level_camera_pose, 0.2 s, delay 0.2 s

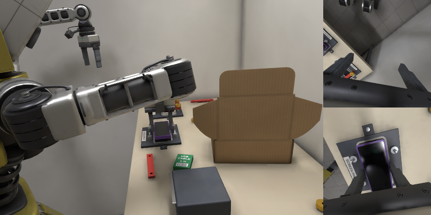R -34 382 804, 0 100 0, 100 0 5, 58. L -317 151 1018, 0 100 0, -65 0 76, 110. Base. Camera 423, -3 35 94, 100 9 0
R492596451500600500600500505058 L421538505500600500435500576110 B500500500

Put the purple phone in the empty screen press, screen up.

R492599451500600500600500505051
